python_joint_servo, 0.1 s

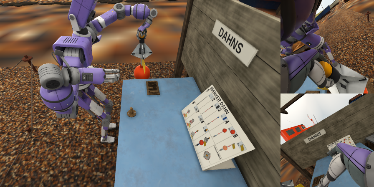R joints 14 55 80 115 112 -104 56, 263 -402 1290, 27 84 -47, 95 -31 0, 96, tips 15 -12 123, 21 106 124, 4 106 125, -13 107 122. L joints 132 45 -124 58 133 -115 -146, 460 355 1115, 0 -1 -100, 92 40 0, 43, tips 15 -17 124, 24 -76 126, 6 -74 125, -10 -43 56. Torso joints 483. Base. Camera 408 -927 1658, 1 71 -71, 100 -3 -2
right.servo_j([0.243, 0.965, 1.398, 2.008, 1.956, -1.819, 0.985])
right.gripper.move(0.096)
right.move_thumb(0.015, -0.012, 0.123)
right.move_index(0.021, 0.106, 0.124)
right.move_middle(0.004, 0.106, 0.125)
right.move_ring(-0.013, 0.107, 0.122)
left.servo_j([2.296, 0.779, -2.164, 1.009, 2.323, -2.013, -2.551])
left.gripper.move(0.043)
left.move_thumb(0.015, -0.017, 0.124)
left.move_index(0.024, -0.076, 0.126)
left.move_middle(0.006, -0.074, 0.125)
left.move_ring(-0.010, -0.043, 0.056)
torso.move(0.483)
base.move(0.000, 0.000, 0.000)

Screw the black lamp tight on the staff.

right.servo_j([0.241, 0.962, 1.396, 2.011, 1.955, -1.819, 0.985])
left.servo_j([2.327, 0.748, -2.239, 1.021, 2.319, -2.012, -2.657])
left.gripper.move(0.028)
left.move_thumb(0.014, -0.033, 0.121)
left.move_index(0.023, -0.067, 0.123)
left.move_middle(0.006, -0.067, 0.123)
left.move_ring(-0.010, -0.042, 0.056)
